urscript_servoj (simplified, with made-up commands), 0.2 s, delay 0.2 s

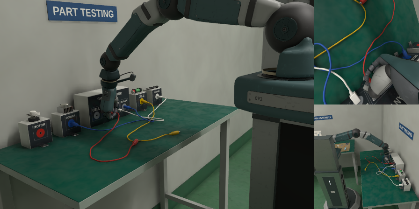R joints 87 69 57 43 -111, 63 -682 836, -54 -40 -74, 74 20 -65, 0, tips 18 40 105, 20 49 106, 7 45 63. Torso joints 671. Base. Camera 734 239 1148, -69 -69 -24, -70 71 -3
servoj([1.5127, 1.1987, 0.9982, 0.7481, -1.9310])
rq_move(255)
set_thumb([0.018, 0.040, 0.105])
set_index([0.020, 0.049, 0.106])
set_middle([0.007, 0.045, 0.063])
set_torso([0.671])
set_base([0.000, 0.000, 0.0000])

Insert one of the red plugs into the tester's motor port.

servoj([1.5149, 1.2218, 0.9417, 0.7785, -1.9336])
set_thumb([0.021, 0.059, 0.092])
set_index([0.024, 0.032, 0.092])
